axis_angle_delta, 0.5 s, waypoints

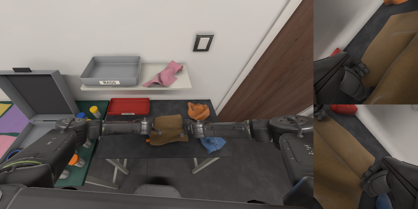R 483 -155 22, -3 -1 -100, 98 21 -3, 0, tips 14 37 102, 18 47 105, 3 45 104, -10 42 102, -24 44 92. L 496 55 12, 0 0 -100, -99 14 0, 31, tips 13 -17 104, 17 -60 105, 3 -61 105, -10 -61 103, -23 -62 92. Base. Camera 130 4 707, 63 4 -78, 6 -100 0

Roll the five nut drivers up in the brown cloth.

right position: 0.0 0.0 0.0; thumb: 0.0 1.1 -0.5; index: -0.2 -0.9 -0.3; middle: 0.0 -0.2 -0.1; ring: 0.0 0.0 0.0; little: 0.0 0.0 0.0
left position: 0.3 0.3 2.5; rotation: -0.05 -0.05 -1.00 3.5; gripper: 3.0; thumb: 0.0 -0.1 0.0; index: 0.0 0.1 0.0; middle: 0.0 0.2 0.0; ring: 0.0 0.1 0.0; little: 0.0 0.1 0.0
base: 0.0 0.0 0.0
